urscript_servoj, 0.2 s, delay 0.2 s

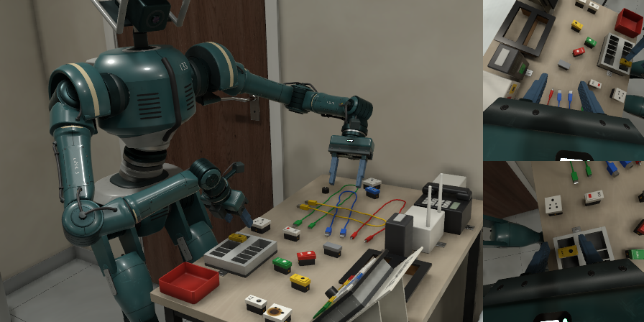R joints 38 24 -72 114 -122 69 -24, 290 68 85, -11 57 -81, 98 18 0, 56. L joints 33 62 -34 97 -83 71 -52, 476 287 170, 20 -57 -79, -94 -34 0, 60. Torso joints 419. Base. Camera 1262 -824 691, -69 65 -32, 70 71 -6
servoj([0.6652, 0.4179, -1.2494, 1.9981, -2.1221, 1.2002, -0.4173]) # right
rq_move(124) # right
servoj([0.5809, 1.0862, -0.5852, 1.6915, -1.4552, 1.2453, -0.9143]) # left
rq_move(116) # left
set_torso([0.419])
set_base([0.000, 0.000, 0.0000])

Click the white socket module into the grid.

servoj([0.6817, 0.1382, -1.3429, 1.8814, -2.3210, 1.3050, -0.1768]) # right
